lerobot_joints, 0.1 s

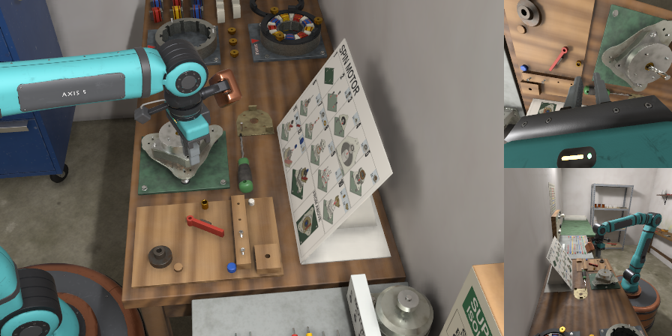R joints 4 -16 115 1 81 -6, 493 -25 954, 0 1 -100, -4 100 1, 21. Camera 233 -841 1801, 30 62 -73, 89 -46 -1
{"j1.pos": 3.6, "j2.pos": -15.6, "j3.pos": 115.1, "j4.pos": 0.6, "j5.pos": 80.6, "j6.pos": -6.0, "grip.pos": 19}

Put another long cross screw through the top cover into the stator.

{"j1.pos": 11.7, "j2.pos": -13.2, "j3.pos": 112.7, "j4.pos": -0.2, "j5.pos": 80.6, "j6.pos": -17.5, "grip.pos": 19}
